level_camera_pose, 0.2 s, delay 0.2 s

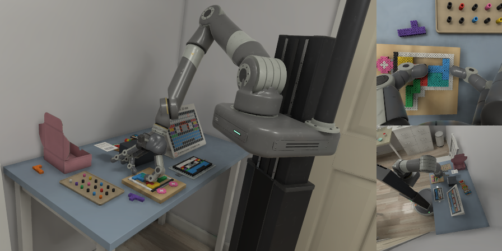R -118 494 908, -28 91 -32, -82 -5 57, 42, tips 0 -34 158, 30 124 158, 0 31 161, -30 124 157. Base. Camera 527, 4 29 96, 99 -13 0
R471623477472591468418495557042t500500500i500500500m500500500r500500500 B500500500

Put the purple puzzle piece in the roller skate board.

R471618473475593473429501570040t500505500m500496499r500500499
